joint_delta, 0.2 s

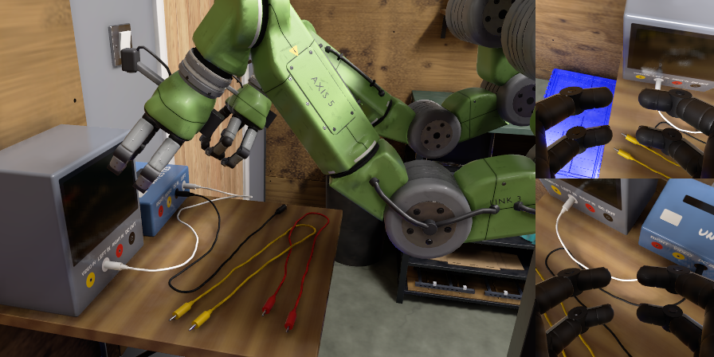R joints -14 -29 84 72 46 -110 112, 548 -40 1024, 53 31 -79, 51 -86 1, 19, tips 18 -18 130, 18 18 131, -18 18 131, -18 -18 131. L joints 2 -16 79 80 47 -134 143, 567 227 1095, 60 7 -79, 12 -99 0, 19, tips 18 18 130, 18 -17 131, -18 -18 130, -18 18 131. Torso joints 694. Base. Camera 288 749 1324, 18 -91 -38, -98 -20 1

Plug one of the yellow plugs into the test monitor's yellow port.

R446519459490494561446499i500499500m500501499r500499500 L597537535435571480459501t500500501i500500500m500500500r500500500
